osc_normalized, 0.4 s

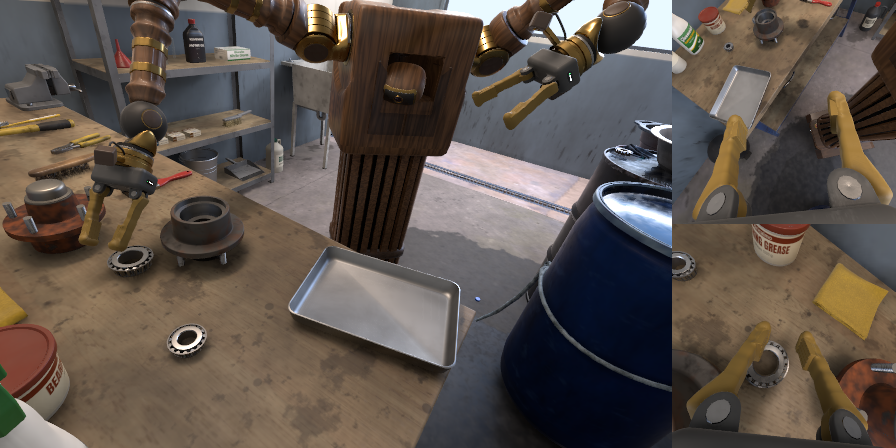R 497 -618 75, 68 -24 -70, -33 -94 0, 34. L 436 40 302, -7 -75 -66, -100 4 7, 100. Camera 987 -359 427, -81 20 -55, 17 98 10

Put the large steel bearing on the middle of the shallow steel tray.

[-0.114, 0.008, -0.156, 0.028, 0.040, 0.080, 0.33, 0.000, 0.000, 0.000, 0.000, 0.000, 0.000, -1.00]
